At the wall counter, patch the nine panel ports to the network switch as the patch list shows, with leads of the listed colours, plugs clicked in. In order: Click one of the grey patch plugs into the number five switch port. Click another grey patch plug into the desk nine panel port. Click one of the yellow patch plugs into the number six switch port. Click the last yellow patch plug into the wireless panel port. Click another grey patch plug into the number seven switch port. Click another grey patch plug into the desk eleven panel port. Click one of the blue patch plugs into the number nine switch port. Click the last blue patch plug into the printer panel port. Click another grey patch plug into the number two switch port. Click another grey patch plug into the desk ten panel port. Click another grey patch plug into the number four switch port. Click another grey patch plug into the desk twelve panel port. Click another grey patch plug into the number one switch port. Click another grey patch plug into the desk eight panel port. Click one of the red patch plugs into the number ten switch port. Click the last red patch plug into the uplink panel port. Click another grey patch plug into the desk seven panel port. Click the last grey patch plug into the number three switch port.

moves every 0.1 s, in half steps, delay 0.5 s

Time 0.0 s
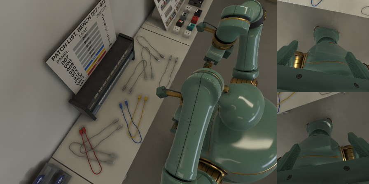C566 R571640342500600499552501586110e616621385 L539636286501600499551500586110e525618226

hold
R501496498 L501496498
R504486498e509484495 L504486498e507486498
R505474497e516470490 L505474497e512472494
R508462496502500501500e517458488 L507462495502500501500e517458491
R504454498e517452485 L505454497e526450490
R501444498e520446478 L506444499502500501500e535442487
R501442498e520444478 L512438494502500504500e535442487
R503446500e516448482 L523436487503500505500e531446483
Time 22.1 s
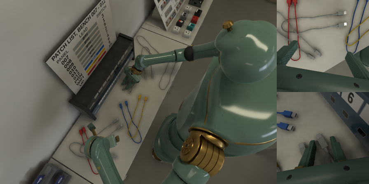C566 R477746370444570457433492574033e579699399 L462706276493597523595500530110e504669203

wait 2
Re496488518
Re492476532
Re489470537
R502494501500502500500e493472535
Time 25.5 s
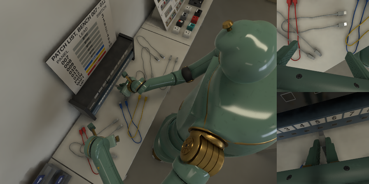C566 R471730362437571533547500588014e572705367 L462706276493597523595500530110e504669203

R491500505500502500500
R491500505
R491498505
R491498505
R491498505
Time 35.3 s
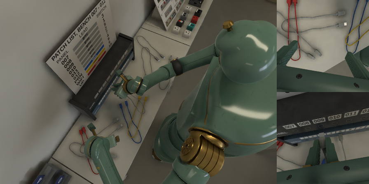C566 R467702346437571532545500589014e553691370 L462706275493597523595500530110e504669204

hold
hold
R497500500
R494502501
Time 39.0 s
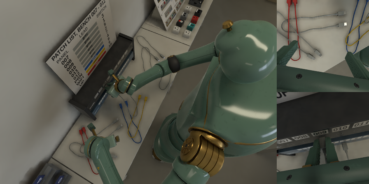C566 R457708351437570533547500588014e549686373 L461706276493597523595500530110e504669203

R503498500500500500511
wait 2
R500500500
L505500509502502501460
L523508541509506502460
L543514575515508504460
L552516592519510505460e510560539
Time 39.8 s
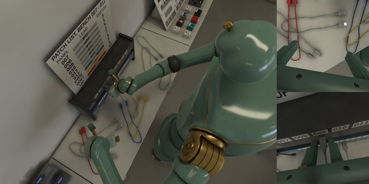C566 R458707351437570533547500588025e549686373 L462706276493597523595500530110e504669203

R506494499 L553516595521512506466e514566544
R523474490 L556518594521512506500e517566549
R544458489498498499508 L556518594519512505500e519562550
R561460510497492495500 L554516593520512503500e522560556
R572476538496486489500 L554516593520512503500e528560558
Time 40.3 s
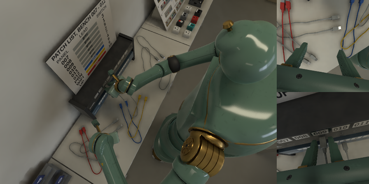C566 R457708351437570533547500588025e549686373 L466708283493596529596500526061e504673206

R573494562496482486500 L556518594520512503500e534558560
R573504572496480486500 L556518594520512503500e539554561
R573508578496478486500 L554518593522512502500e541550561
R573510578497478485500 L552518592522512502500e543544559
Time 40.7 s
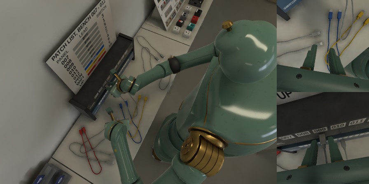C566 R462703349437571533546500589027e550688372 L477712303492590542598500518027e507686216

R574510581497478485500 L554520590522512502500e546540559
R575510579497478485500 L552528586519510502500
R575510579498478483500 L541550568514508501500
R575510579498478483500 L528572545510506500500
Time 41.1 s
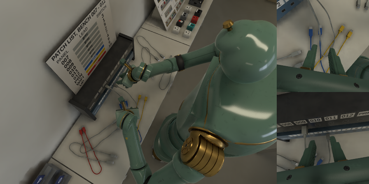C566 R477700360439576522535500594033e561695382 L488716322495583555600500509027e514698229

R575510579499478482500 L514584521
R575510579499478482500 L505578504e534508496
R575508579498478483500 L501548496
R577510581500478484500e576470555 L499518494
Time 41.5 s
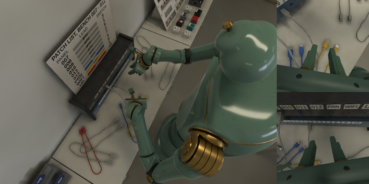C566 R492702376444582511520500598033e575698396 L499720341499574567600500501027e523707241

R578510582501478483500e577470548 L500504497500500500500
R578510582501478483500e575466541
R578508579502478484500e571464536
R578508579502476484500e568464530
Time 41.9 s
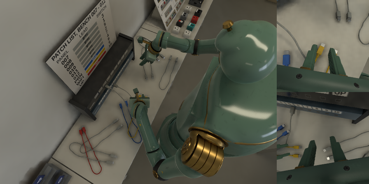C566 R507704392453588502504500600033e589695410 L503735348501571570600500498027e530710244

R578510579504476482500e564464525
R572510574504480485500e554466519
R545504546503488490500e533480510
R518500516e509492505
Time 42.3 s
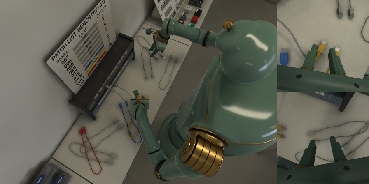C566 R523706408464593496488500599033e605689419 L503738347501571571600500498027e531710243

Re500496503 L498498499
hold
R500500500
L500504503
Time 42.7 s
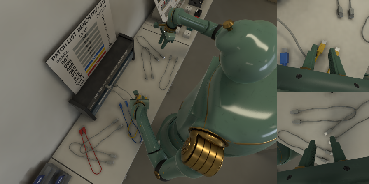C566 R539707424475596493473500596033e619683424 L503738347501571571600500498027e531710243

L500518513
L500530520500498500500
L501534518
L500530510
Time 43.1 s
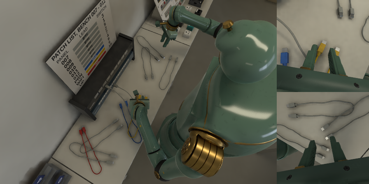C566 R541708426477597493471500596033e620681425 L503738347501571571600500498027e531710243

L502518504
L500506500
hold
L500498500500500500473
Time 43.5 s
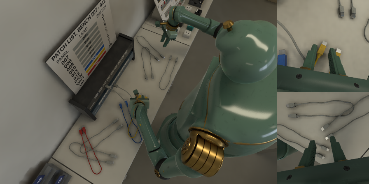C566 R541708426477597493471500596033e620681425 L503741350501571571600500499027e532710245

hold
hold
hold
hold
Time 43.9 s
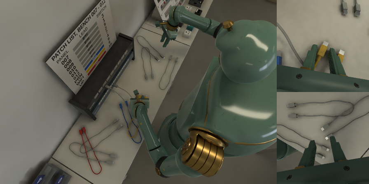C566 R541708426477597493471500596033e620681425 L503745351500571571600500499027e533711247

hold
hold
hold
Le483494489
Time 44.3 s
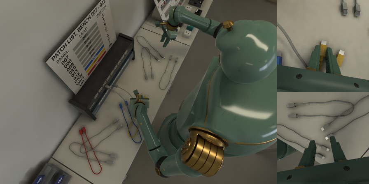C566 R541708426477597493471500596033e620681425 L503745351500571571600500499014e532711247

Le467490484
L498486499500496500500e468490485
L498452499501488498500
L497418500500484500500
L498400503500486500500
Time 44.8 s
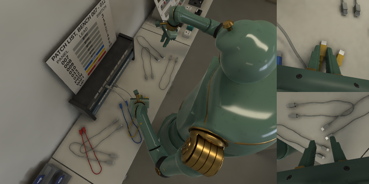C566 R541708426477597493471500596033e620681425 L503745351500571571600500499014e533711247

L489406507500484500500
L479440514500474500500
L470472522500464500500
L467488522502460501500
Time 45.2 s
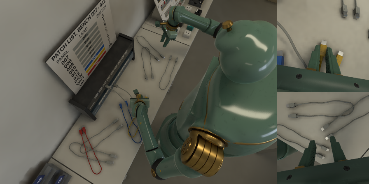C566 R541708426477597493471500596033e620681425 L502741351498571571600500503014e528709244

L467492522500460503500
L467494522499458502500
L466496524500458500500
L466496524500458500500
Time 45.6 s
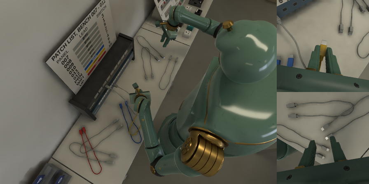C566 R541708426477597493471500596033e620681425 L500724353489571570599500516014e527709249

L467494522499458502500
L467494522499458502500
L467494522499460502500e504488557
L467494522500460500500e480484548
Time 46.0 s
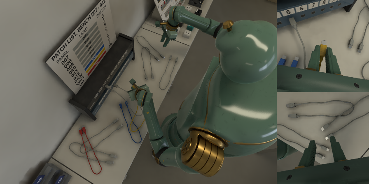C566 R541708426477597493471500596033e620681425 L493722357469571564590500544014e534712260

L467502522502460501500e469482542
L470518519502466501500e470482535
L474532517499474502500e471484523
L473542515500486500500
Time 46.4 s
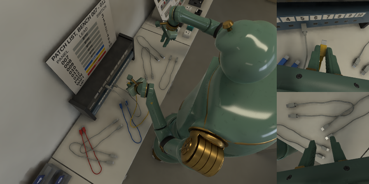C566 R541708426477597493471500596033e620681425 L486721362452571552573500568014e540711273

L476542511
L486526504
hold
hold
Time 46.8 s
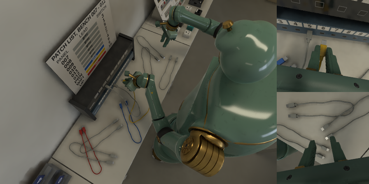C566 R541708426477597493471500596033e620681425 L479722367440571537552500585014e535707282

hold
hold
hold
L500498500
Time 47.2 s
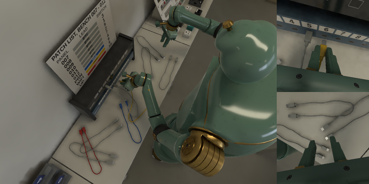C566 R541708426477597493471500596033e620681425 L475730370437571533546500589014e531706284

hold
hold
L496500502
L493498502
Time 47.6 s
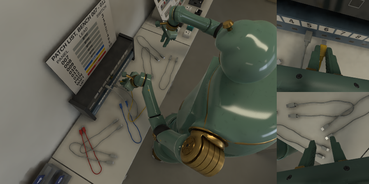C566 R541708426477597493471500596033e620681425 L475730370438571533547500589014e531706284

L490498503
L489498501498500499500
L489498504
L489498504
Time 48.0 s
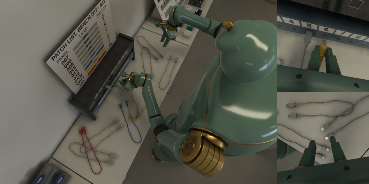C566 R541708426477597493471500596033e620681425 L475730370438571533547500588014e531706284

L489498504
L489500504
L491500505
L488500506
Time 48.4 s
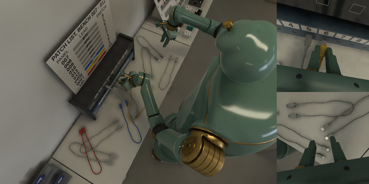C566 R541708426477597493471500596033e620681425 L472730370438571533547500589014e529705285

L485500509
L485500509
L483500509
L481500511
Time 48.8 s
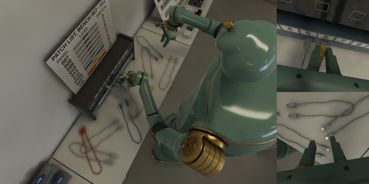C566 R541708426477597493471500596033e620681425 L471730371438572532546500589014e528704286

L491500505
L495500503
L496500502
hold
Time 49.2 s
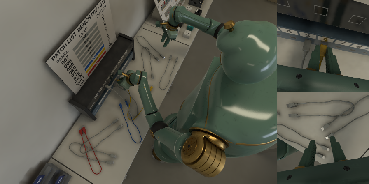C566 R541707426477597493471500596033e620681425 L469730372438572532546500589014e527703287

hold
L499500502
L503500500
hold
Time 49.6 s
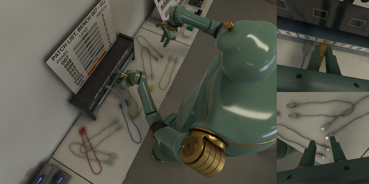C566 R541708426477597493471500596033e620681425 L469730372438572532546500589014e527703288

hold
hold
L503498500500500500511
hold
hold
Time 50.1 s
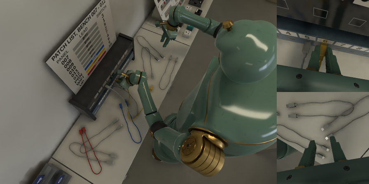C566 R541708426477597493471500596033e620681425 L469730372438571533546500589014e527703287

hold
L511488493
L531464483500502500500e515512487
L550452475500512500500
L561458471500524500500
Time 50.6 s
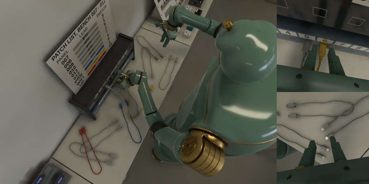C566 R541708426477597493471500596033e620681425 L469730372438571533546500589025e527703287

L561474471500534500500
L557486473500538500500
L553494478500538500500
L552496480500540500500e487508439
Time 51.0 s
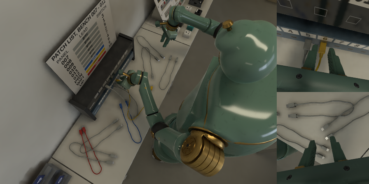C566 R541708426477597493471500596033e620681425 L472726371438571533547500588025e529704286

L553496478500540500500e481504440
L553496478500540500500e480502441
L542498482500532497500
L522498492
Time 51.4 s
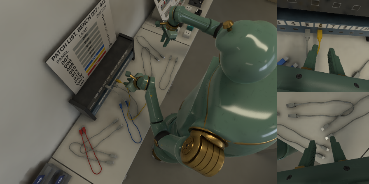C566 R541708426477597493471500596033e620681425 L484720365446571546565500576025e532709276

L507498498500506500500
hold
L500500500500500500500
B502496500
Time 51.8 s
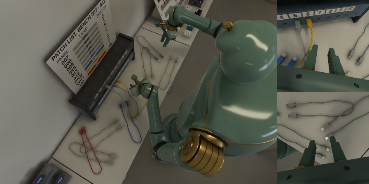C566 R541708426477597493471500596033e620682425 L495719360460571559583501556025e529710263

B507485500
B514471500
B518461500
B519459500
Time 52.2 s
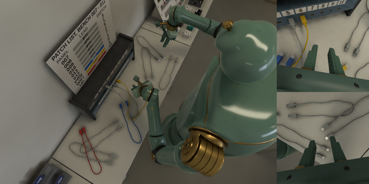C566 R541708426477597493471500596033e620681425 L498719359465571561587500549025e528710260

B516465501
B510478501
hold
hold
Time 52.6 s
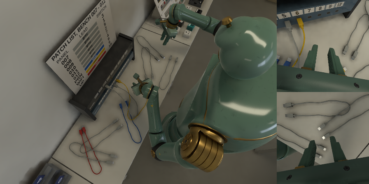C566 R541707432477597493471500596033e620681432 L498719365465571562587500549025e529710267

L499498494
hold
hold
hold
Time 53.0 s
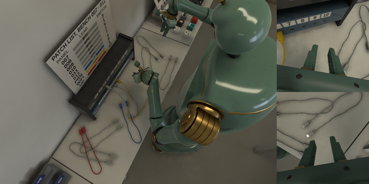C566 R542708448477597492471501596033e621681447 L499719382465571561587500550025e530710282

hold
hold
hold
L515508494500514500500
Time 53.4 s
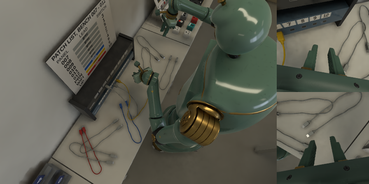C566 R542708448477597493471500596033e621681447 L499719381465571561587500549025e530710283

L531518486500528500500
L539524482500536500500
L541524484501538498500
L540524485500538500500
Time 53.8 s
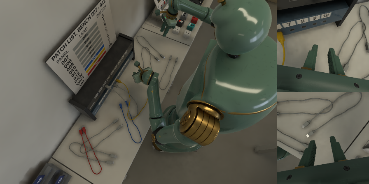C566 R542708448477597493471500596033e621681447 L499719381465571561587500549025e530710283

L540524485500536500500
L538524484500536500500
L538524484501538498500
L537522486501538498500
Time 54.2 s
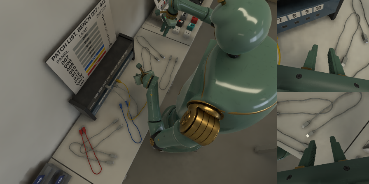C566 R542708448477597493471500596033e621681447 L504722379475571566594500535025e527709276

L540522485500536500500
L540522485500536500500
L538526484500536500500
L531536486500530497500
